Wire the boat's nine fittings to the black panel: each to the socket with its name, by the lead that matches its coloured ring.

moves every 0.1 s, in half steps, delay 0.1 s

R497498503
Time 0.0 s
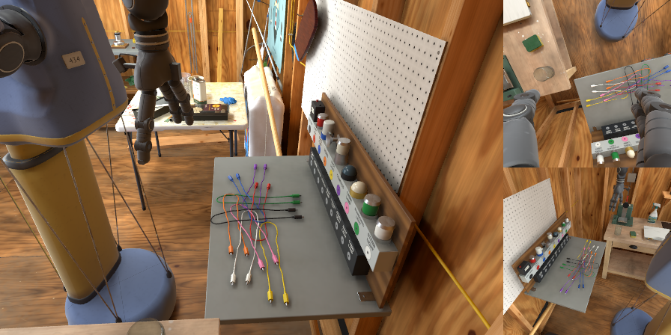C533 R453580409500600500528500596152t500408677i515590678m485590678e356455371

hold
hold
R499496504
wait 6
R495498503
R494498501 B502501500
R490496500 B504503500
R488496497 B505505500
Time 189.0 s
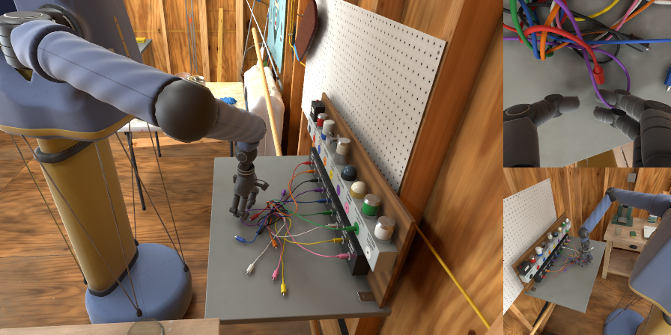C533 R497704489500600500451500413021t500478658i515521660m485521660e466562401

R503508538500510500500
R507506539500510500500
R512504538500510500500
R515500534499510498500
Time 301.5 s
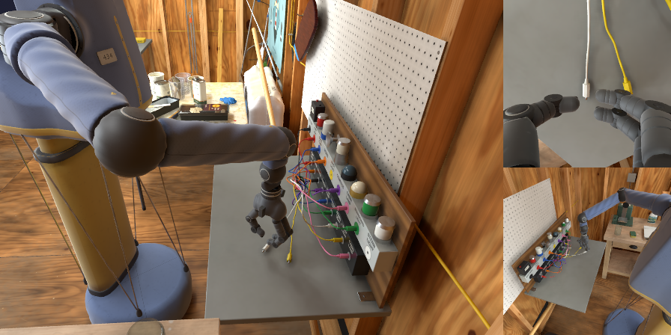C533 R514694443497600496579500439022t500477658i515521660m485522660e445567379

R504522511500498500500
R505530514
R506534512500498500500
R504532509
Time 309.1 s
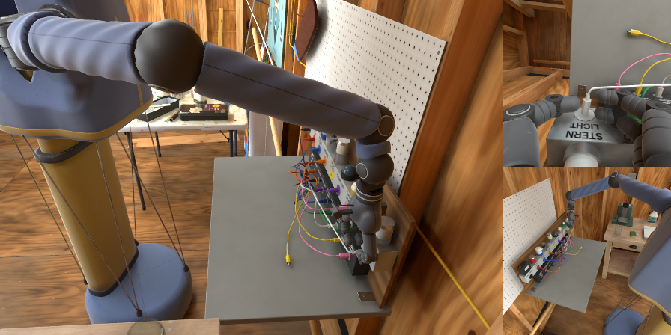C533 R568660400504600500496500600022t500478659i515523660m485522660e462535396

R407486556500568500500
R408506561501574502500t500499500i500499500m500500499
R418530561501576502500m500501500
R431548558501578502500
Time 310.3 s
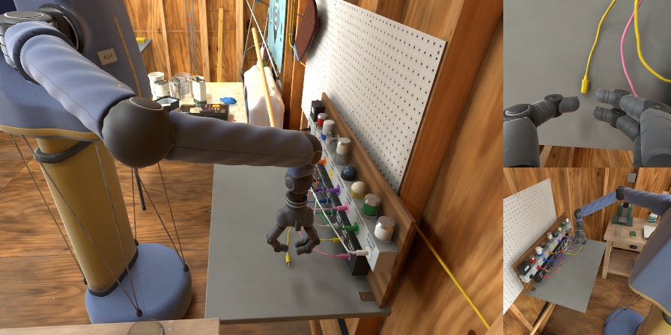C533 R532694429499600496600501503021t500477659i515521660m485521660e449563381

hold
hold
hold
R498510508e508504508
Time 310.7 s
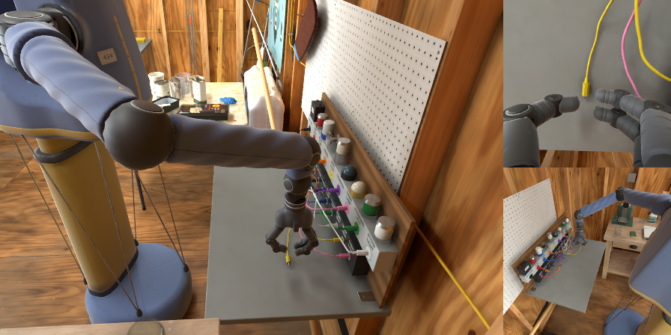C533 R532695430500600495600501501021t500477659i515521660m485521660e449565382

R497524514
R496530518499502498500
R496532518
R497530514
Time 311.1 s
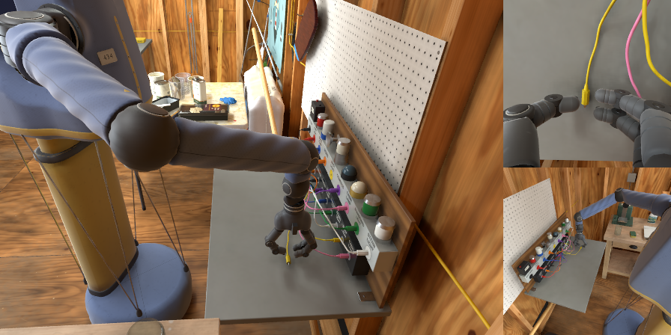C533 R532700432500600495600500501021t500477659i515521660m485521660e450567383

R498526508
R499524504
R497522503
R497510503
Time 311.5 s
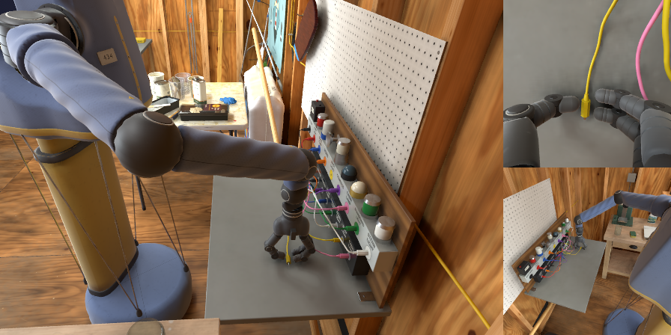C533 R531707433500600495600500501021t500477659i515521660m485521660e451572385

hold
hold
Rt500505501i500496501m500495500
R497500503
Ri500496501m500495500
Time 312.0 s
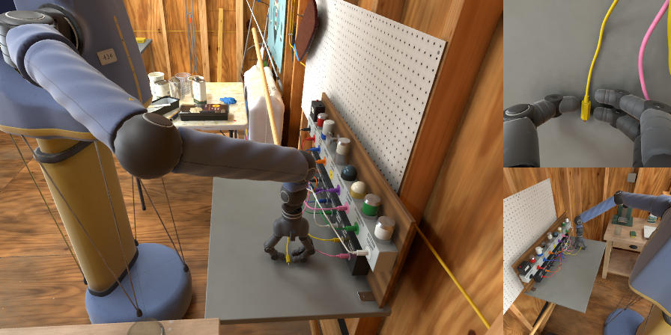C533 R531707434501600495600499501020t500478658i515520659m485521660e451572385

Rt500503500i500495500m500495500
Rt500503500i500495500m500495500
Rt500498500m500499500
Rt500498500i500496500
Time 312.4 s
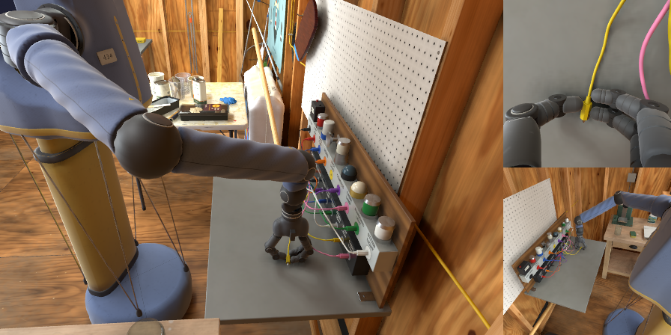C533 R531707434500600495600500501009t500483658i515514659m485515661e451572385

Ri500495500
hold
R497500503i500496501
Rt500504499i500499500m500497499
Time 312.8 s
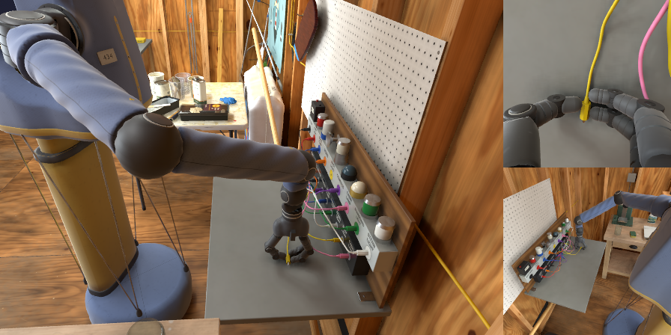C533 R531707434501600495600499501009t500481658i515511659m485515660e451572385

Rt500511494i500493496m500491495
Rt500518490i500488493m500485492
Rt500519488i500485491m500484490
Rt500518489m500484491
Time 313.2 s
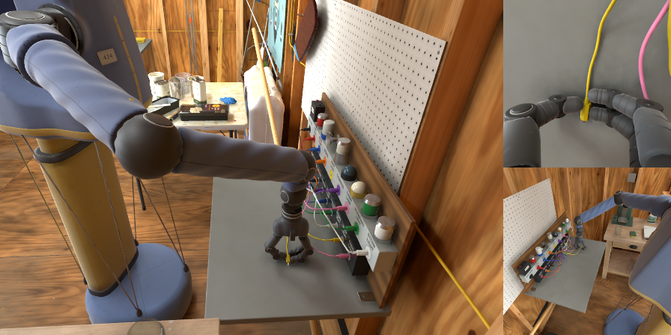C533 R531708434501600495600499501006t500484657i515510659m485514660e451573385

R498496501
R498482501t500517490
R497462503500498500500t500516491i500486493m500485492e501478496
R490438516500488500500t500513493i500488494m500487494
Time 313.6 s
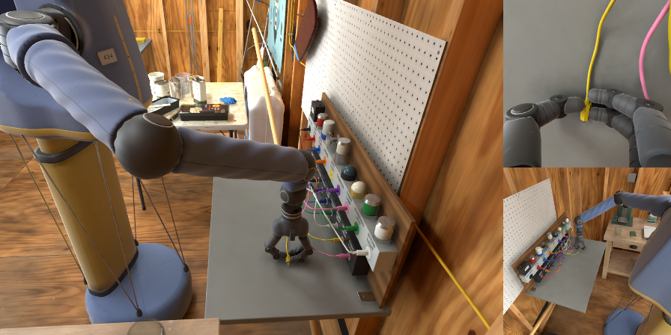C533 R531707434500600495600500501004t500485657i515510659m485513659e450572385

R481422530500476500500i500489494m500488494
R471414545500462500500i500488494m500487494
R466414558500450502500t500515491i500486492m500485492e505442497
R470416567498442501500t500517490i500485491m500483491
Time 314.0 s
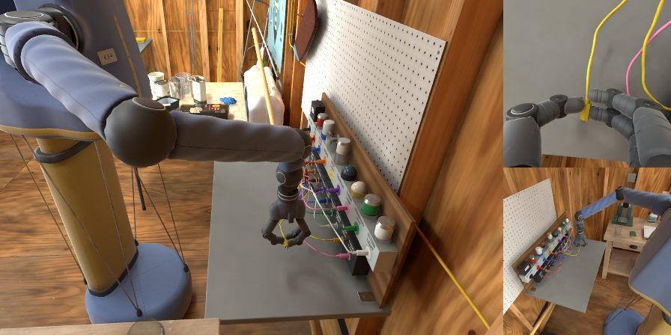C533 R528691440502600496598499518005t500485657i515510660m485514660e449562381

R479416573498438501500t500518489i500484491m500483490
R491420580500434502500
R503426585500430502500m500483490
R516432588500428502500e541452545
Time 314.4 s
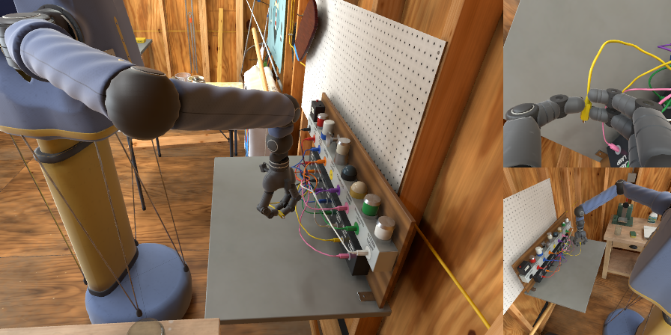C533 R523674455504600496580499560004t500485657i515510660m485513660e453550384

R526436588502430500500e543450551
R534440590502430500500
R545446589500432500500
R565474581500444500500
